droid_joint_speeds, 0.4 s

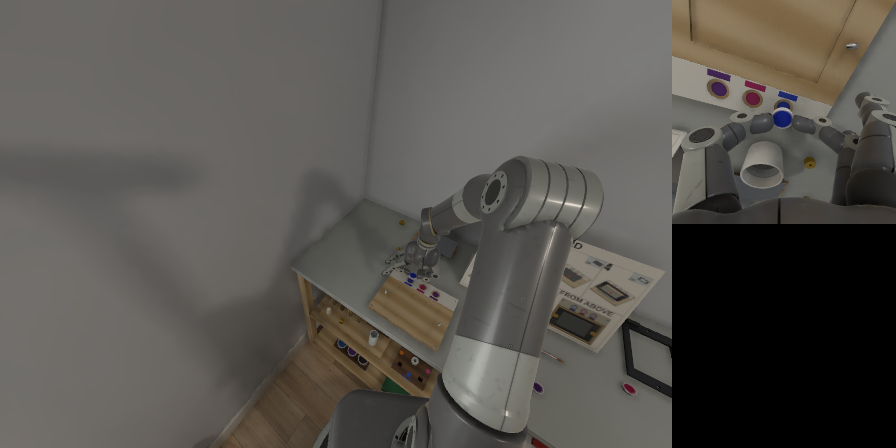R joints 16 35 11 107 -19 44 -88, 583 -58 55, 1 3 -100, 26 97 3, 21, tips 0 -25 158, 30 100 174, 0 20 160, -30 100 174. Torso joints 733. Base. Camera 23 166 808, 73 9 -68, 12 -99 0

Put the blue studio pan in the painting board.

[0.00, 0.11, -0.01, -0.02, 0.02, -0.10, 0.05, 0.96, 0.000, 0.000, 0.000, 0.000, 0.000, 0.000, 0.000, 0.000, 0.000, 0.000, 0.000, 0.000, 0.000, 0.000, 0.000, 0.000]
